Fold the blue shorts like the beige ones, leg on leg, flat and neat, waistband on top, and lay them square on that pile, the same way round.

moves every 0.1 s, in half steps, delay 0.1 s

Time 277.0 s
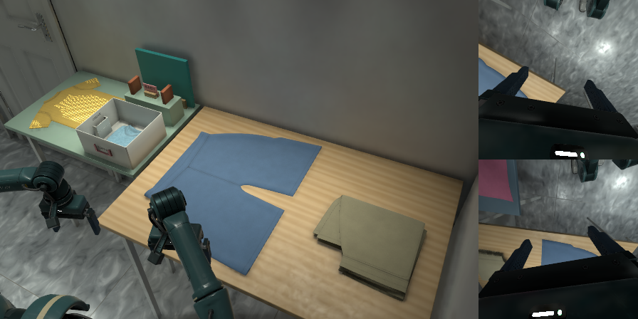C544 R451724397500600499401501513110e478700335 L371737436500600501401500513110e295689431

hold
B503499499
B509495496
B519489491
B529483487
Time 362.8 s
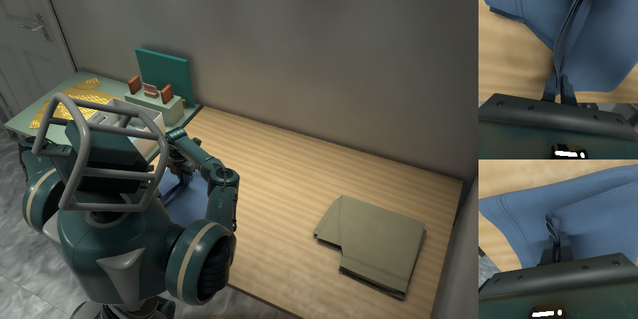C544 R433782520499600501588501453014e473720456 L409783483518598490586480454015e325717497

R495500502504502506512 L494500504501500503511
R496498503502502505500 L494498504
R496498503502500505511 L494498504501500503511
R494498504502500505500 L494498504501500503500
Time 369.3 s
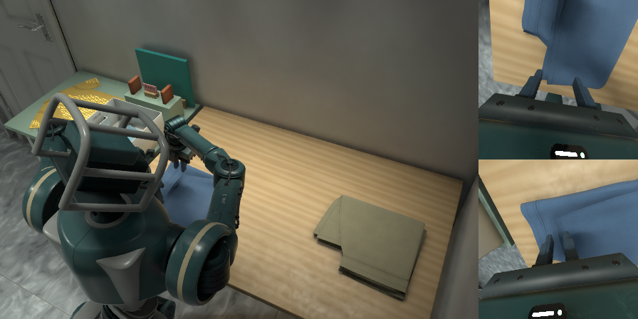C544 R431769526491599513588514454020e478713457 L412762483505599517588504453060e342710506

R531490490503500499506 L529502494507500499500
R541488488504502497500 L537502491509500500500
R539492487504502497503 L537504491507500499500
R537494487504500497500 L535506492507500499500
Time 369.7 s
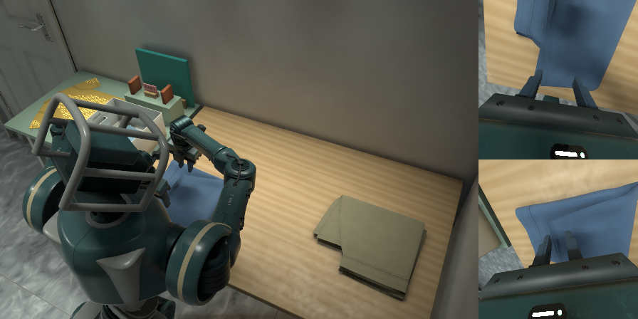C544 R437768524493599515588513454030e485712456 L419762481505598521588505454060e350711508

R539494487504500497504 L535506492507500499497
R539496487 L536506490507500499500
R539498487503500499503 L534508489507500499500
R538498489504500497500 L533508491507500499500
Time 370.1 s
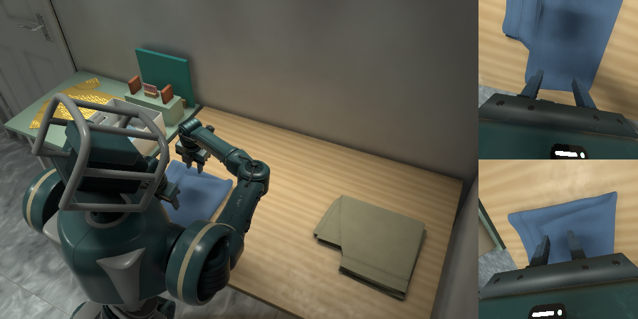C544 R445767521494598517588513454037e494712453 L426763479506596526589507454057e361713510

R538498489504500497503 L535508492507500499500e548500501
R536502488504500497500 L533510491507500499500e548488501
R537504487504500497504 L533510491507500499500e548478501
R537506487504500497500 L533512491507500499500e547486498
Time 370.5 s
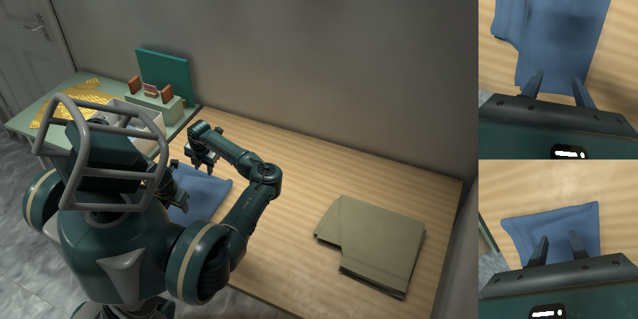C544 R454767518496598520588513454044e502711450 L434766477506595531589509455057e372713510

R536508488504500497503 L535514492505500498500
R536512488 L533514491505500498500
R536514488503500499503 L531516490507500499497
R536514488504500497500 L532518493507500499500
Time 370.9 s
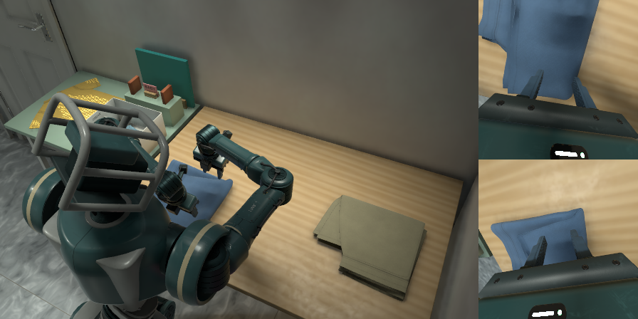C544 R461768516498597522588513455047e509712446 L440768475507593535589510455057e382712509

R536516488504502497504 L532518493507500499500
R536520488504502497500 L532520493505500498500
R535520488 L528520491505500498500
R521512492501500498500 L518512495
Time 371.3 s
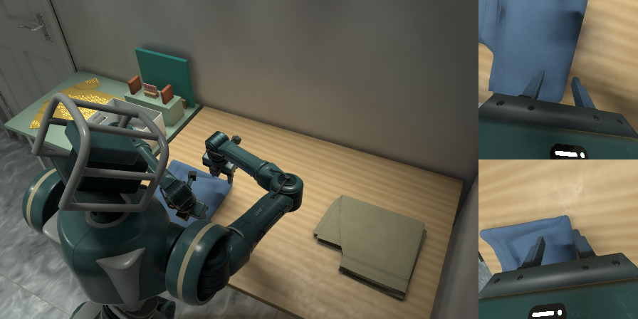C544 R469772513500597525588512454054e515714441 L448773473508591540589512456054e390715506

hold
hold
hold
R501510498 L501508498
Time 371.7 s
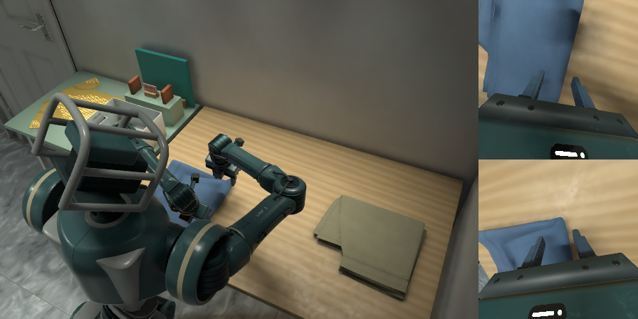C544 R471773512500597525588512454054e517714440 L449774473508591541589512456054e393716505

R499520497 L501520498
R500528496 L502528496
R500532496 L502532496
R498534495 L502534496
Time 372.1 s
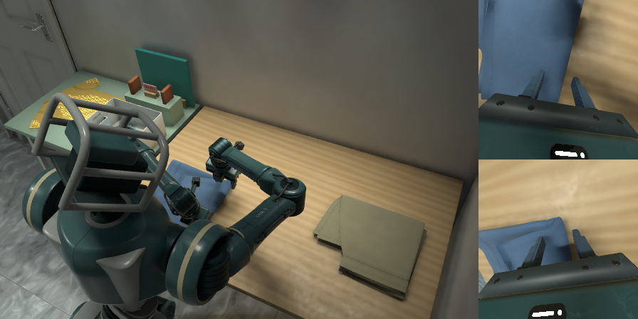C544 R471778511500597525588512454054e517716440 L450778472508591541589512456054e393718505

R498534495 L502534496
R498530495 L502530496
R499524497 L501524498
R500512500 L501514498
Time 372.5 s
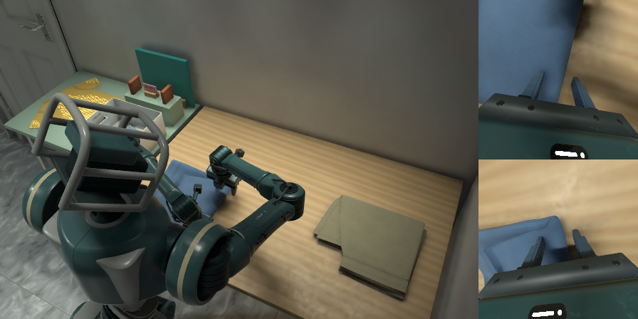C544 R471785510500597525588512454054e517720439 L450785472508591541589512456054e394722504

hold
hold
hold
R497502501502500501494 L497502501500500500495
R495502502501500503489 L495504502500500500489
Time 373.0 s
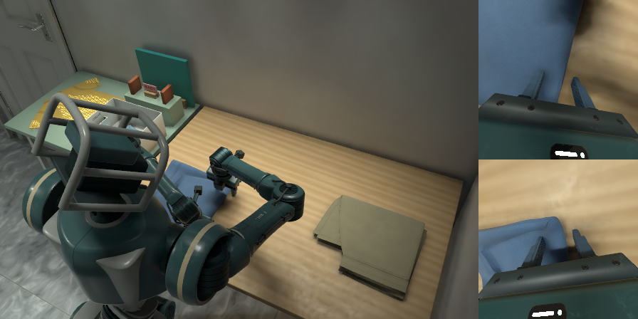C544 R471786510500597525588512454054e516720439 L450786472508591541589512456054e394722503

R495504502 L494504504499500502500
R495504502500500500494 L494504504499500502494
R494502504502500501500 L494506504
R494502504501500503495 L495506502500498500494
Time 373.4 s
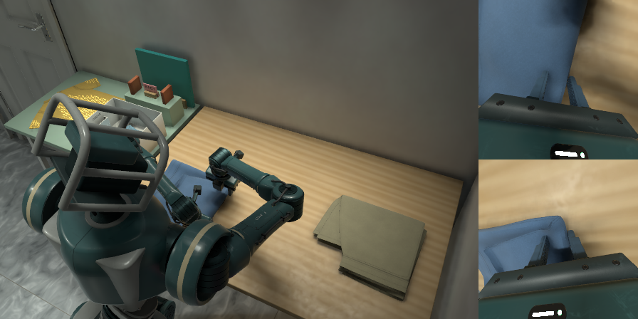C544 R470786511499596526588513454038e516721439 L449786472507591542589514456038e393722503

R494504504 L494508504
R494504504500498500494 L494508504499500502494
R494504504500498500500 L492508503
R494504504501500503494 L494510504499500502493
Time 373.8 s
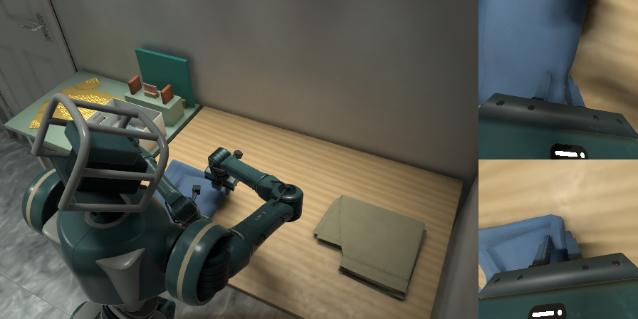C544 R468786512498596527588514455028e515721439 L448786473506590543589515456028e393722504

R494504504 L491508505
R494506504499500502493 L491510505499498502492
R493504506 L491510505501498503500
R493506506502500501493 L490510506501500503492
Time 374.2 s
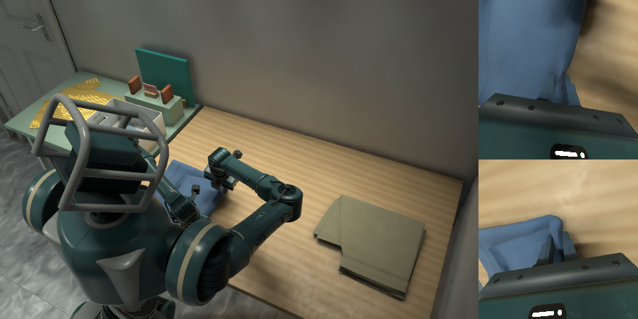C544 R468786512497596527588516455018e515722439 L447786473505590543589515457018e392722504

R493506506502500501500 L489510506
R494506504 L489512506
L491512505498498504500
L494512504
